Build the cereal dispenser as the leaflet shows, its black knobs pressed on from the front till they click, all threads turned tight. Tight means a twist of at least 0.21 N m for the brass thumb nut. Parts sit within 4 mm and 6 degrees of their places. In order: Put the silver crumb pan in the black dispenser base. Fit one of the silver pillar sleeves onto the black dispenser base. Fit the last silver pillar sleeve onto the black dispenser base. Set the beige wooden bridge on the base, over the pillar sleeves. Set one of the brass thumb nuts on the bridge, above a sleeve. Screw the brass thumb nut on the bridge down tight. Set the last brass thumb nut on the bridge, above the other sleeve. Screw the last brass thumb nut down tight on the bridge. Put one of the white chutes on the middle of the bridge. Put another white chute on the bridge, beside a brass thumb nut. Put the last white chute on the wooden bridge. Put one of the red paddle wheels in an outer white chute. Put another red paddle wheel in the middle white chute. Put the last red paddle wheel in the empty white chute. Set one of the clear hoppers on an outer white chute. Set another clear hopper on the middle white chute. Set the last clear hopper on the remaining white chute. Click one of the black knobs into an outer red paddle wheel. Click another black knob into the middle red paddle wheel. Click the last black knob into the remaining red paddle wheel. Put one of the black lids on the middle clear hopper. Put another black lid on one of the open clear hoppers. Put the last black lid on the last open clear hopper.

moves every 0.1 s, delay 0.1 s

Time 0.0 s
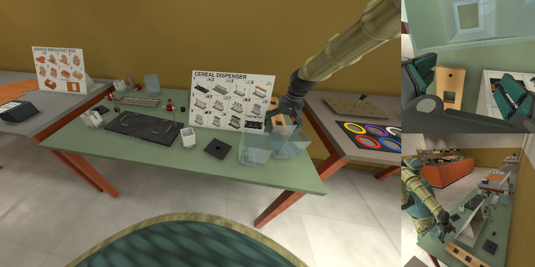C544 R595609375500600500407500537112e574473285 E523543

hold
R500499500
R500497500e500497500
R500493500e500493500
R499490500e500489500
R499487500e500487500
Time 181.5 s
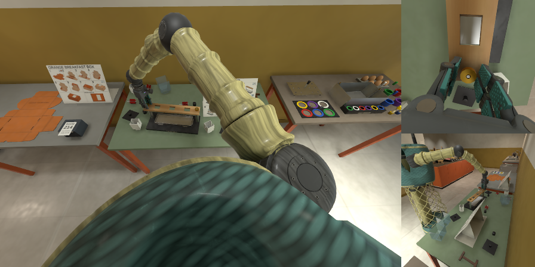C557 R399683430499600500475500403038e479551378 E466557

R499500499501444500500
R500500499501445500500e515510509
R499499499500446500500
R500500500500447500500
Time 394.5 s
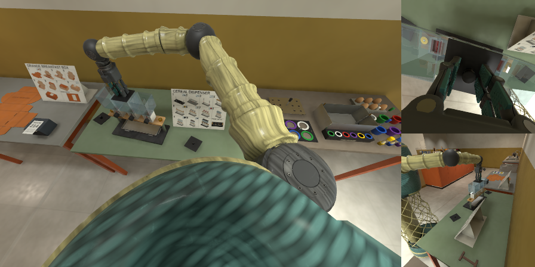C557 R382635409499600501597501477040e500561389 E466557

R501499502500501500500e493468492
Re492470491
Re491473491
R500499499e493479492
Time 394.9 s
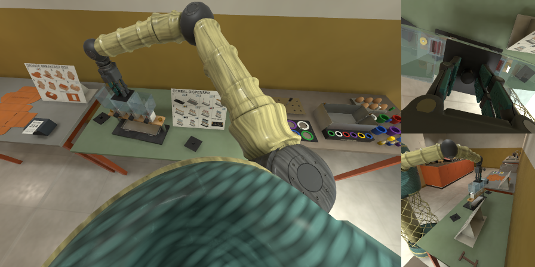C557 R382635409499600501597501476040e497547385 E466557

hold
hold
R501500501
hold
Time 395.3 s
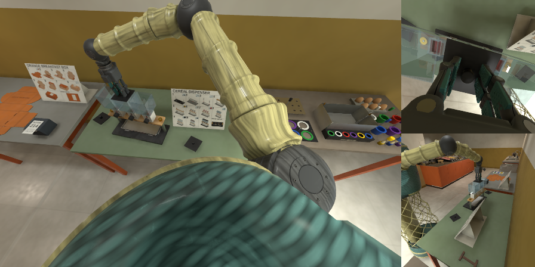C557 R382635409499600501597501476040e495542383 E466557

hold
R500487499500500500506
R503476496
R514474484
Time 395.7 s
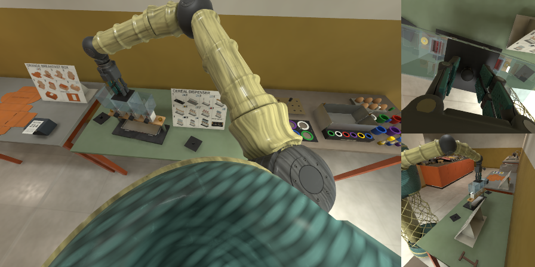C557 R383631408499600501597502476046e496541383 E466557

R526481471e529477503
R535495462e535481505
R539509458e534485505
R540519458500500499500e532490505
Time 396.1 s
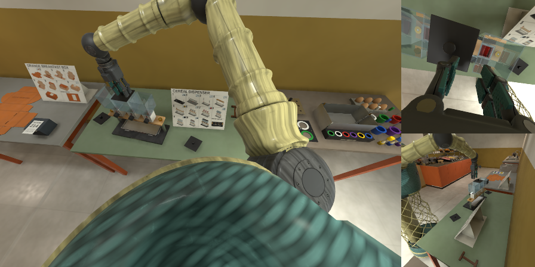C557 R394626395498600501597502476046e506531384 E466557

R540522459e529494505
R542524460499502499500e528497505
R544523464499503499500e528497504
R548525469499504499500e530498504
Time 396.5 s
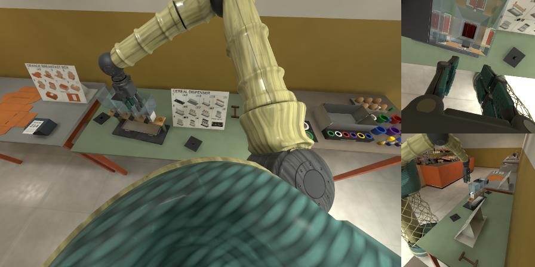C557 R412636378499600502597502474046e520528386 E466557

R549525473499504500500e532500504
R552525478499505500500e535502504
R554524484499505499500e537505504
R555524489500505499500e539507504
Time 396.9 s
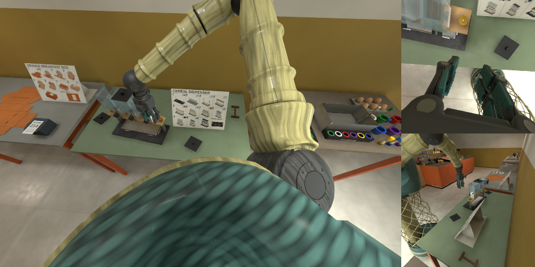C557 R434647367498600501595502468046e534527387 E466557

R555524494500505500500e542509503
R555525497499505499500e543511502
R553528499499505499500e542515501
R549533501500505500500e538519501
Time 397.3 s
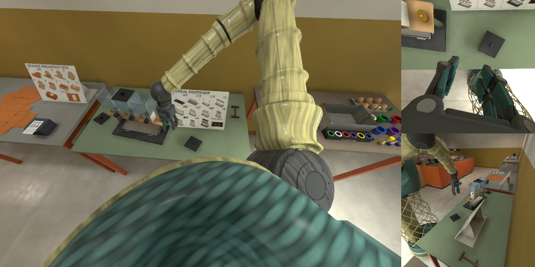C557 R458658365499600501592502461046e553531389 E466557

R544539501500505500500e530523502
R537546500500505499500e521527505
R530551500500504499500e510531506
R521555500501504500500e499535507
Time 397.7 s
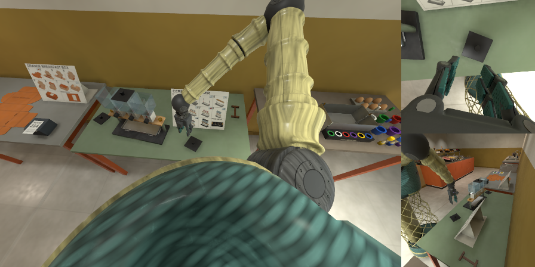C557 R477677365499600501589501454046e566541390 E466557

R514554500501503500500e493534508
R508546500500502500500e491530507
R503536499e489525505
R501520499e493513503
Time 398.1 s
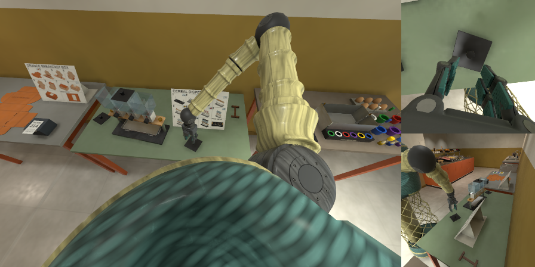C557 R483699365499600501587501451046e565556393 E466557

Re499504501
hold
hold
R503514507
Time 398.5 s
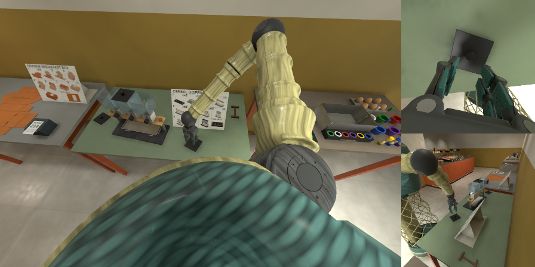C557 R483702365499600501587502451046e563559394 E466557

R507528512500501500500
R507532510e498521502
R503529507e496521502
R501524503e493517502
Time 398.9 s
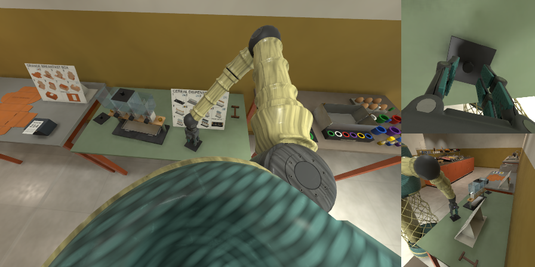C557 R485713369499600501586501450046e562565394 E466557

R500517500e495514501
R499509499e499506501
hold
hold
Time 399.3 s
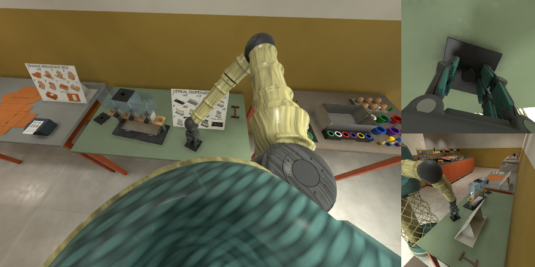C557 R485720370499600501586501450046e560571395 E466557

R500499500501500500463
hold
R500500499500500500500
hold
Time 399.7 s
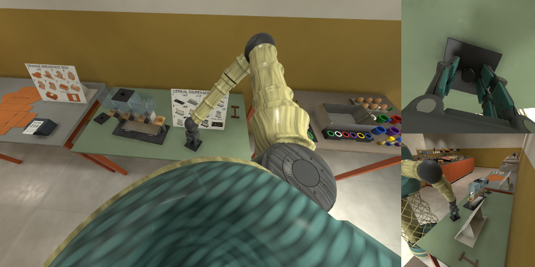C557 R485720370499600502586502450046e560571395 E466557

hold
hold
hold
hold
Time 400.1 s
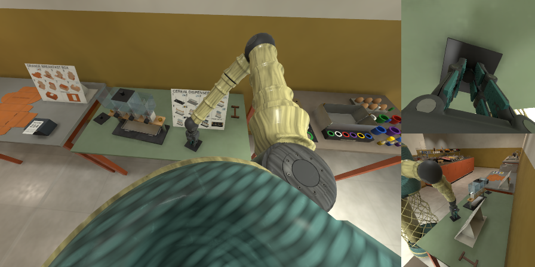C557 R485720370499600502586502450019e560571395 E466557

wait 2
R500485500
R499469500
R498454500500499500500e514469495
R497444500500498499500e518463493
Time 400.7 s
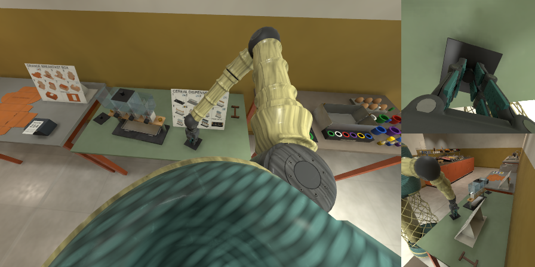C557 R485711370498600502587502450019e562566394 E466557

R495438502500497499500e518459491
R492436503499496499500e517457490
R488436504499496499500e513460489
R484436505500496500500e509462488
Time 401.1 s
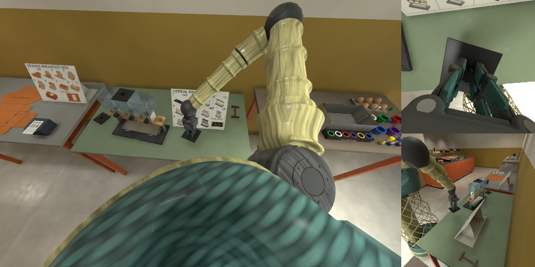C557 R483684371499600501589502454019e570549391 E466557

R480439506500495500500e504465489
R476439509500495499500e499467490
R470443512500495499500e491471492
R464447514500495500500e483474494
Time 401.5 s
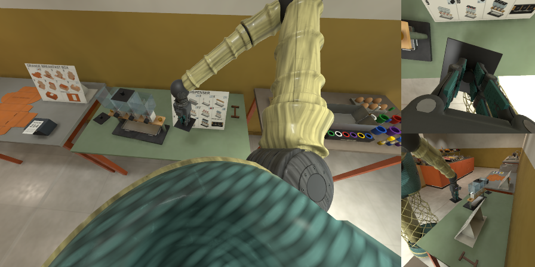C557 R473657374499600502592502461019e573533386 E466557

R458454516500495500500e475478497
R453458518500495500500e468482499
R449466519500496500500e462488501
R445472521500496500500e457492502
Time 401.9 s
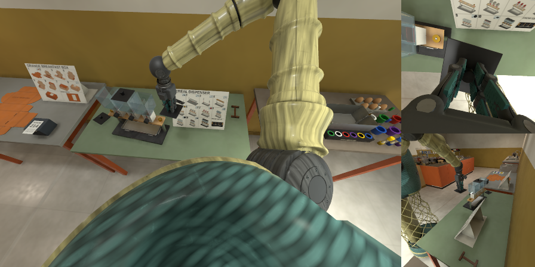C557 R455637382499600501595501468019e563523384 E466557

R443477522500496500500e453495502
R442480522501496501500e453498501
R444485521501496501500e453502501
R448490520501497501500e455506501
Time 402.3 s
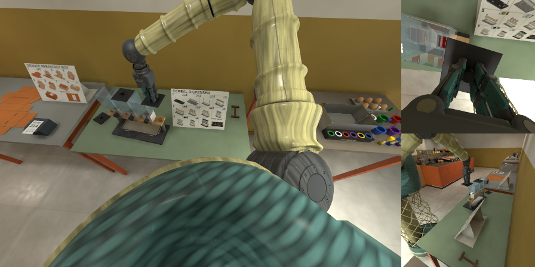C557 R430627391499600501596501474019e543520385 E466557

R460500516501498501500
R472508511
R484512506
R493512503
